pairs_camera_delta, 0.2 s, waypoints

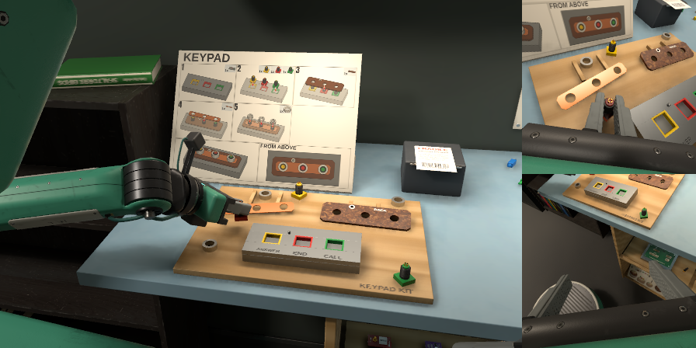R 232 143 439, -35 32 88, 88 -22 43, 110. L -39 60 886, 64 19 74, 67 32 -67, 14. Camera 523, -3 -89 -46

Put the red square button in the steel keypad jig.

R: position x=+0 y=+0 z=+0 rotation rx=+0.0 ry=+0.0 rz=+0.0 | L: position x=+26 y=-5 z=-27 rotation rx=+1.1 ry=+4.2 rz=+1.5 grip=-14
